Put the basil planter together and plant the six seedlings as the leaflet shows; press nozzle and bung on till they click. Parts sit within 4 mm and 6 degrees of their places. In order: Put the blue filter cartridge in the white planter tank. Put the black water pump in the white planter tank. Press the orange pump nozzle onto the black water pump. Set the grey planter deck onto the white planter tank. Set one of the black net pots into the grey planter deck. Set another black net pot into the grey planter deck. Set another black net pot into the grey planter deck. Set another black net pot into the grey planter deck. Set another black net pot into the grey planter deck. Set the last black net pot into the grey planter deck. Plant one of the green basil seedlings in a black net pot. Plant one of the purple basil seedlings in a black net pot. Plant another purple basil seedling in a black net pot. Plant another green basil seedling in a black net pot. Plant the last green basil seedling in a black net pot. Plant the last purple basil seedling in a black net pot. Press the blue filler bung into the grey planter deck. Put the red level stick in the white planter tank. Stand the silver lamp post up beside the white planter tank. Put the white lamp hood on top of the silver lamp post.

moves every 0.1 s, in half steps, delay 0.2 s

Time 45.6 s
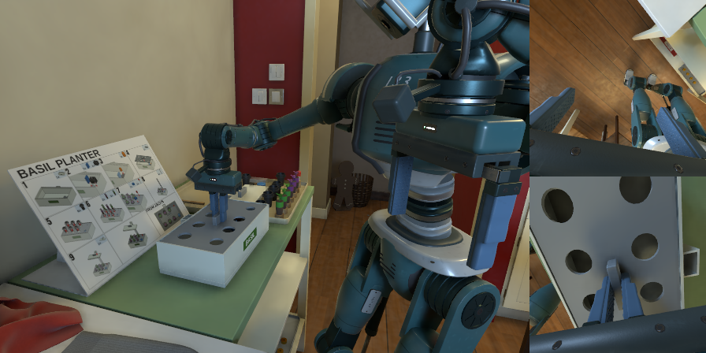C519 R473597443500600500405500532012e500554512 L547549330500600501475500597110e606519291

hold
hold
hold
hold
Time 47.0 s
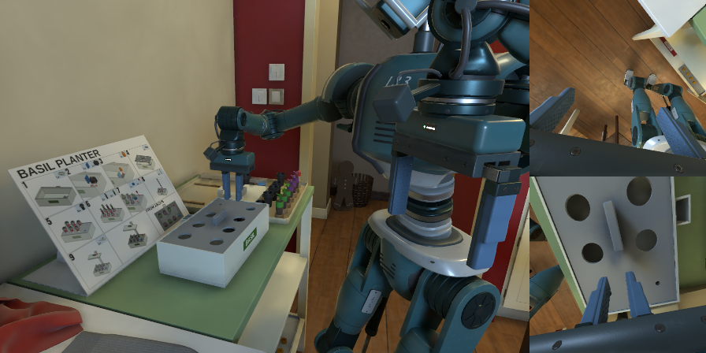C519 R482588460500600500405500532024e509547529 L547549330500600501475499597110e606519291

R551514595
R548528588
R542542581
R529550554
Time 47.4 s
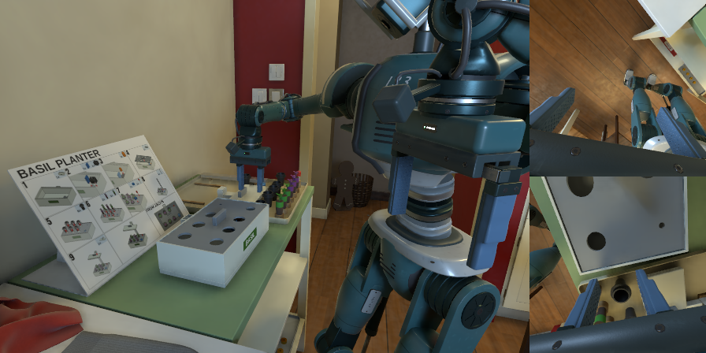C519 R493590480500600500406500533049e528533547 L547549330500600501475499597110e606519291

R515548528
R504530509
R501510503
R500500500
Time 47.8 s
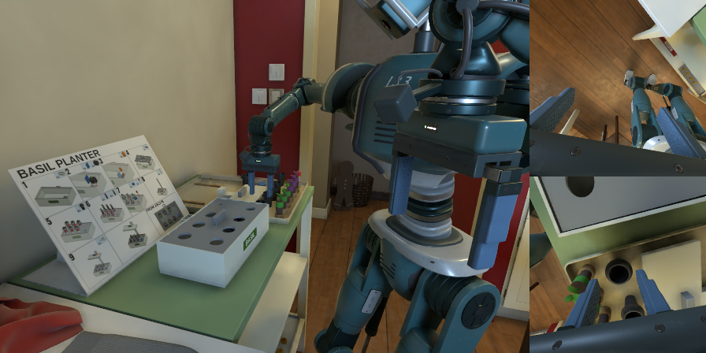C519 R500599492500600500406500533049e539521552 L548549330500600501475500597110e606519291

hold
R500502500
R500510500
R499518502
R499524502
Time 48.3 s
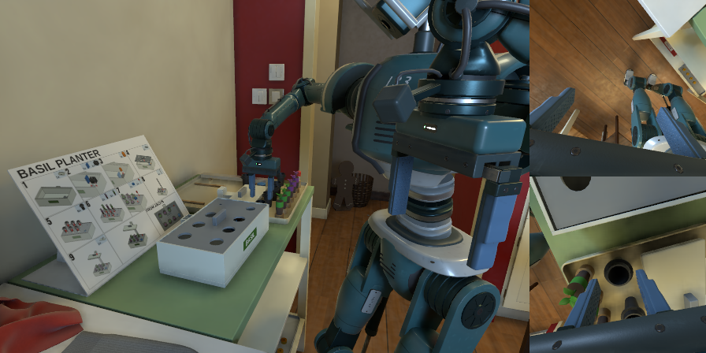C519 R500601492500600500406500533049e539521552 L547549330500600501475500597110e606519291

R500522500
R501514498
R500504500
hold
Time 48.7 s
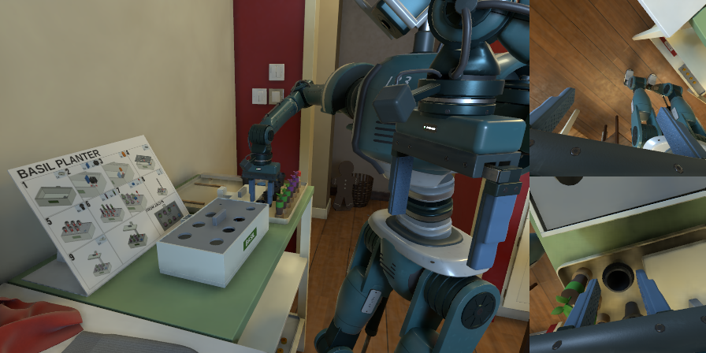C519 R500605492501600500406501533049e538523551 L547549330500600501475500597110e606519291

R500500500500500500483
hold
hold
hold
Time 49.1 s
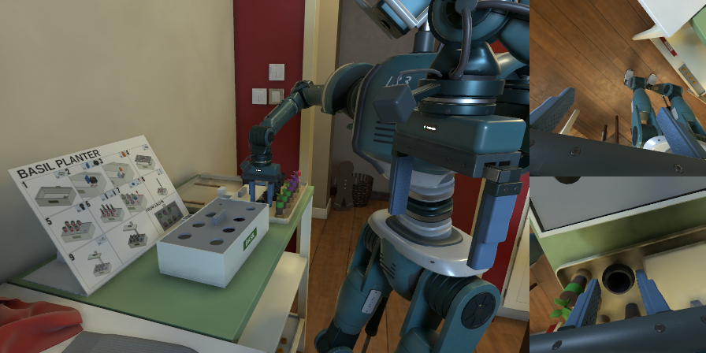C519 R500606492500600500406501533043e538524551 L547549330500600501475500597110e606519291

hold
R500500500500500500497
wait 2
R498474499
R495446497
R487422489
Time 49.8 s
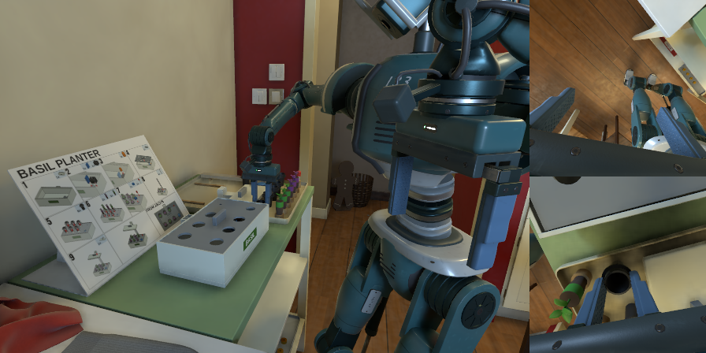C519 R500605492501600500406501533033e538524551 L547549330500600501475500597110e606519291

R478414478
R461422461
R444438446
R432462435e407580449
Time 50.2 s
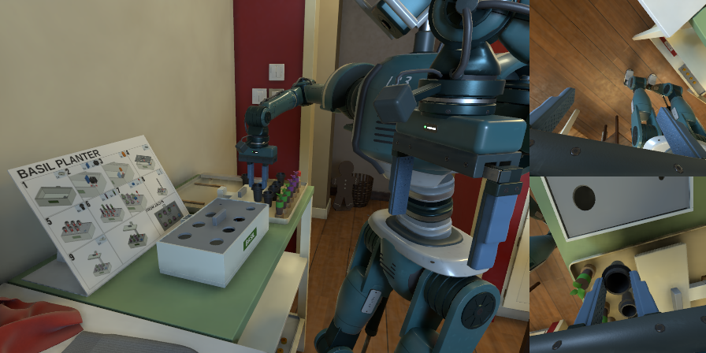C519 R496589489500600500406500533033e538522552 L548549330500600501475500597110e606519291

R426482428e402572436
R426496423
R432500421
R436500417500500500500
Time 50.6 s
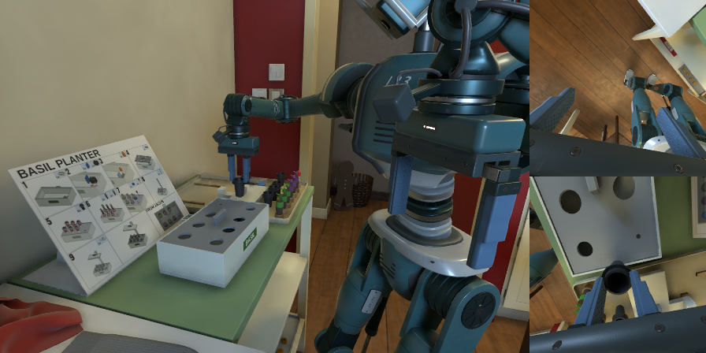C519 R482582475500600500406500533033e521537542 L547549330500600500475500597110e606519291

R441500413e426512419
R447502409e432488421
R452500407e439482421
R457500403e447492413
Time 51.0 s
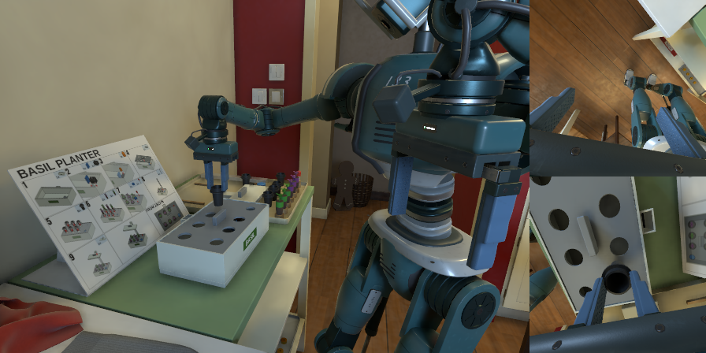C519 R468582457501600501405501533033e503545524 L547549330500600500475500597110e606519291

R461502403500498500500
R464504402
R468506408
R475512429
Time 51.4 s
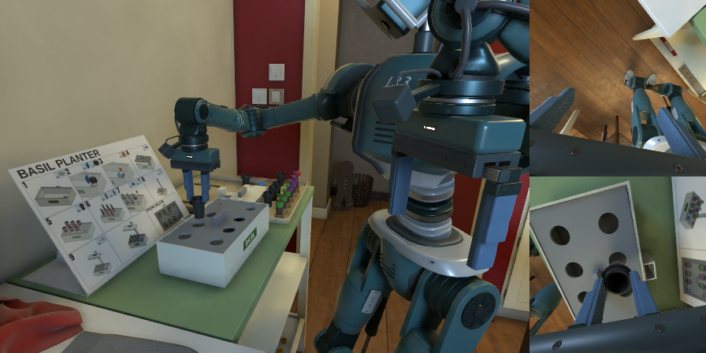C519 R460582436501600501405501532033e492543505 L547549330500600500475500597110e606519291

R483518454
R491514478
hold
hold
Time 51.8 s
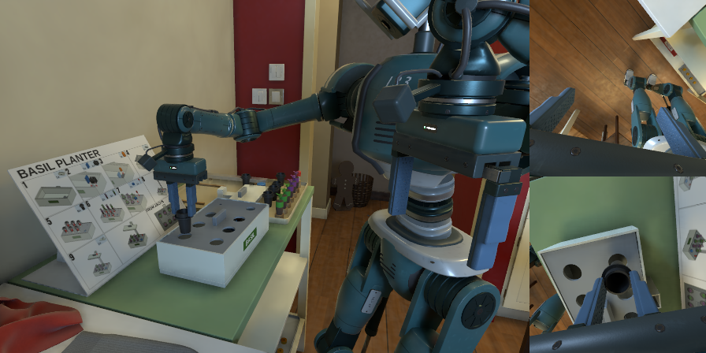C519 R455584423501600501405500532033e487543489 L547549330500600500475500597110e606519291

hold
R500516500499500502500
R501530503
R501542503499500502500
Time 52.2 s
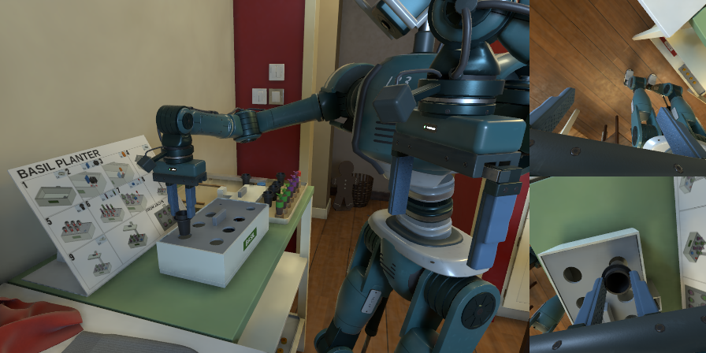C519 R455585423500600501405500532033e487543489 L547549330500600501475500597110e606519291

R499542502
R500538500
R500530500
R500516500
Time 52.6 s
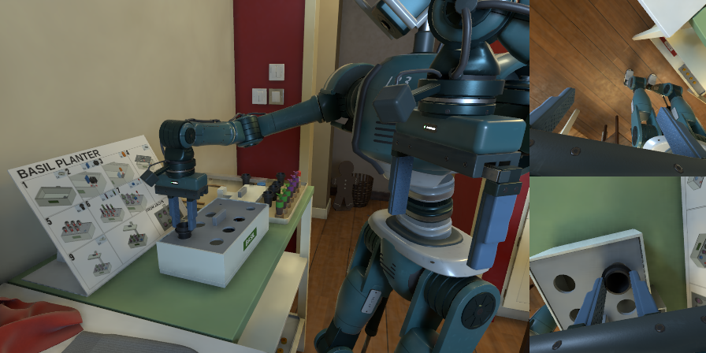C519 R455593423499600500405499532033e489547490 L547549330500600501475500597110e606519291

hold
R500500500
hold
R500500500500500500512
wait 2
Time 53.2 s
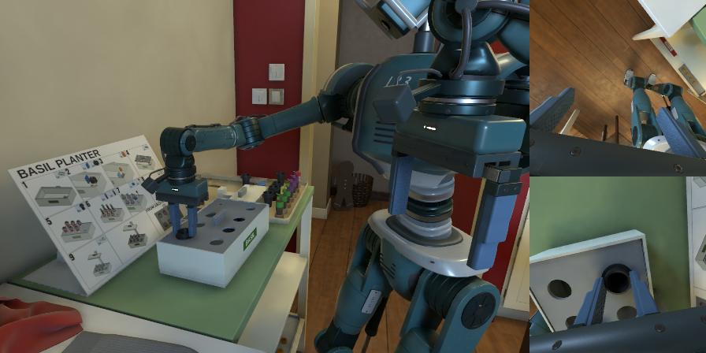C519 R455596423499600500405499532033e489548490 L547549330500600501475500597110e606519291

hold
hold
hold
R504478506
R510456516
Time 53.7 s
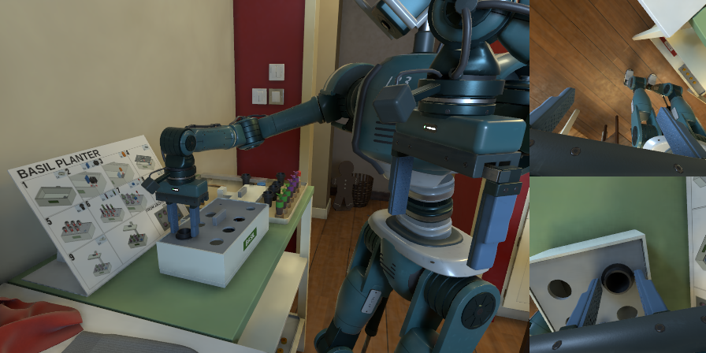C519 R455596423499600500405499532045e489548490 L547549330500600501475500597110e606519291

R525456544
R541470574500502500504
R549482589e529490595
R554490594
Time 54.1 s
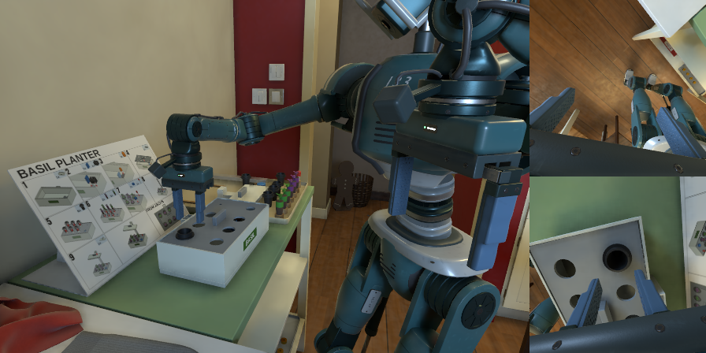C519 R459589429499600500405499532045e490546495 L547549330500600501475499597110e606519291

R554494594
R552496593
R552498593
R553500596
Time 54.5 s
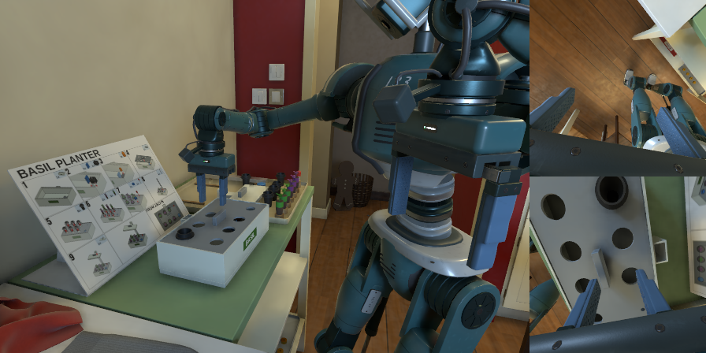C519 R470587449499600500406499533049e498545516 L547549330500600501475499597110e606519291

R554502594
R552500593
R552500593
R552502593
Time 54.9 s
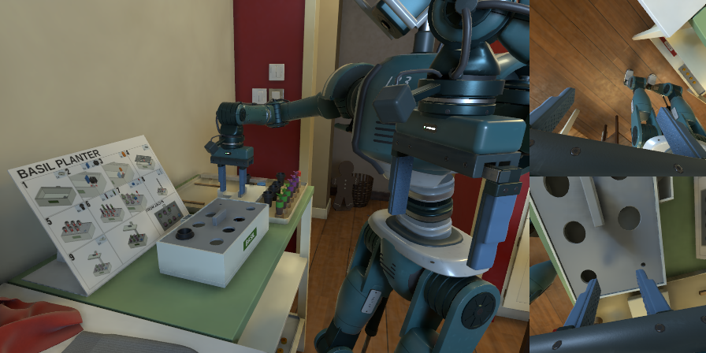C519 R481587470499600500406499533049e512539535 L547549330500600501475499597110e606519291

R552504593
R552506593501500498500
R552512593
R552520593
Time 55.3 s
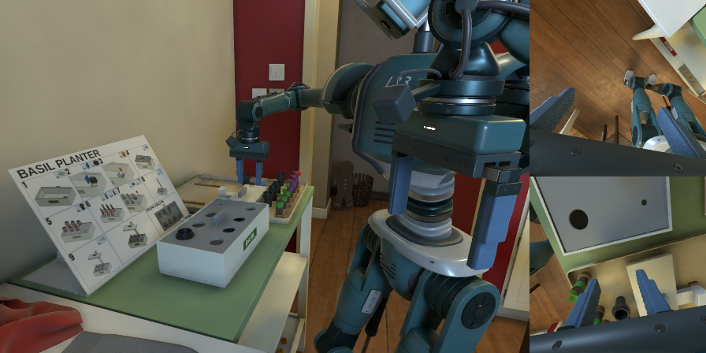C519 R492587489500600500406500533049e533526549 L547549330500600501475499597110e606519291

R549532587e582432505
R544544578
R529550554
R515548528
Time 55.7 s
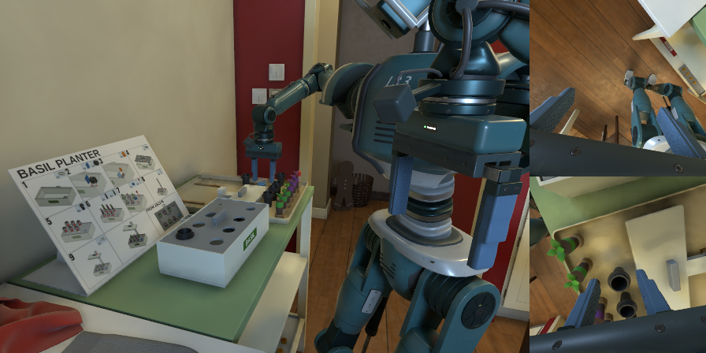C519 R503593508500600499406501533049e553509554 L547549330500600501475500597110e606519291

R504528509
R501510503
hold
hold
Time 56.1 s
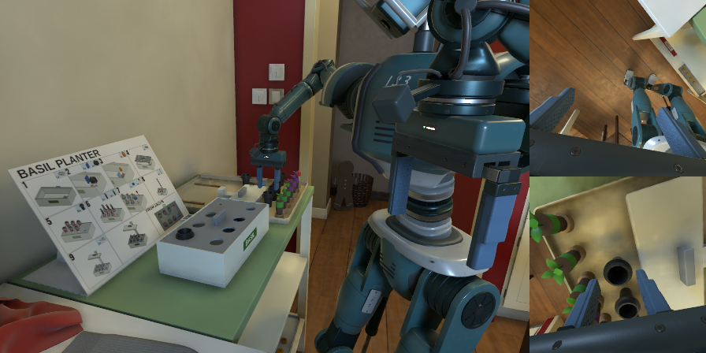C519 R506601514501600499406501533049e556506553 L547549330500600501475500597110e606519291

hold
hold
hold
R498500499
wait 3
R501508498
R501518498
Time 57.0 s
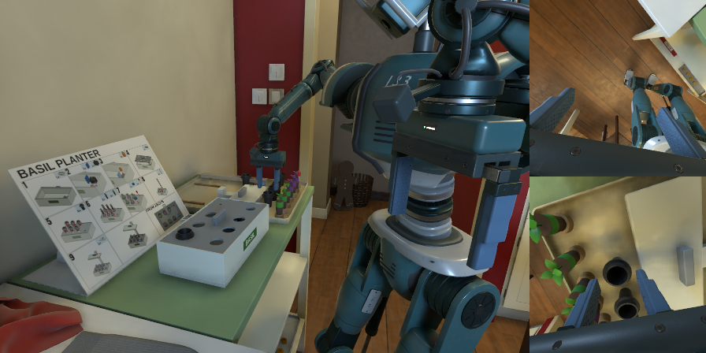C519 R505601514500600499406501533049e556506553 L547549330500600501475500597110e606519291

R500526500
R498524499
R500514500
hold
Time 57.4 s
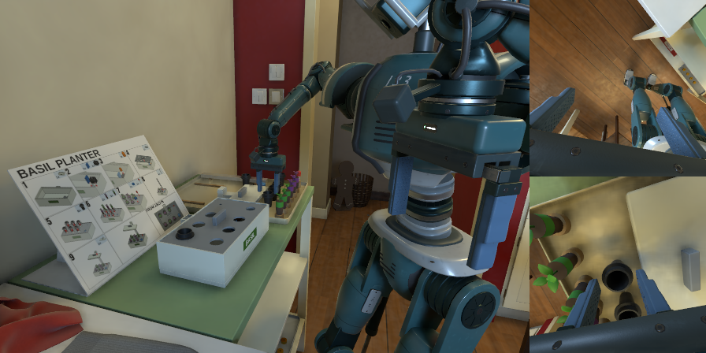C519 R505605514500600499406501533049e554507553 L547549330500600501475500597110e606519291

hold
R500500500500500500482
hold
hold
hold
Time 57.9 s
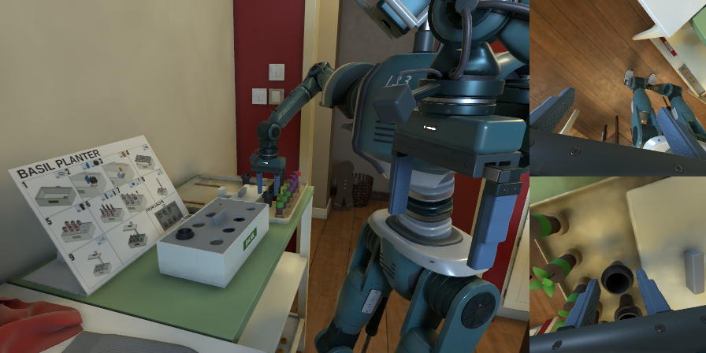C519 R505606514501600499406501533040e553508553 L547549330500600501475500597110e606519291

hold
hold
R499474497
R497446492
R491426473
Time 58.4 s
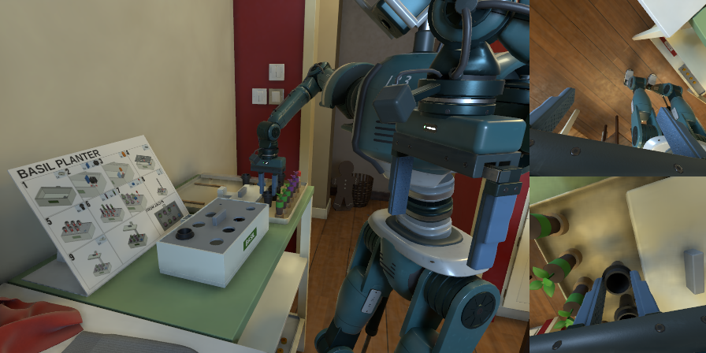C519 R505606514501600499406501533034e553508553 L547549330500600501475500597110e606519291

R485420450
R477430429
R471446414
R468464403
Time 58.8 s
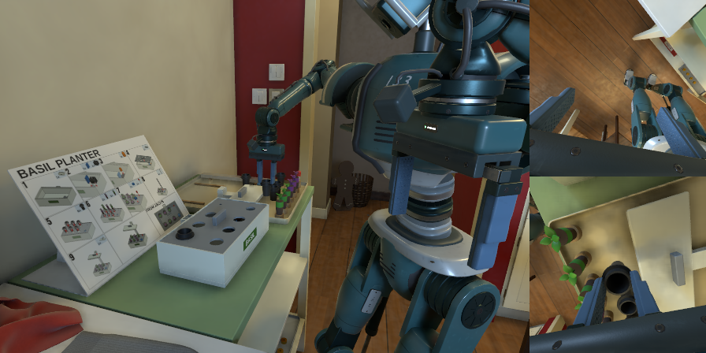C519 R504592508500600500406500533034e555506553 L548549330500600501475500597110e606519291

R468476399
R467486395
R466492394
R467498395e389574431
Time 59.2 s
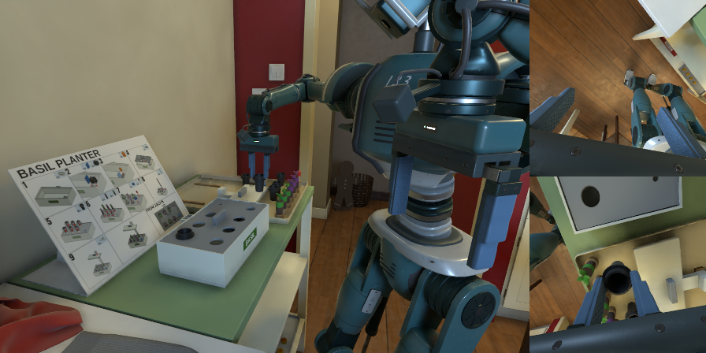C519 R498583489501600500406501533034e538521551 L547549330500600500475500597110e606519291

R467500396
R467500396
R467500395
R467500396e426516410
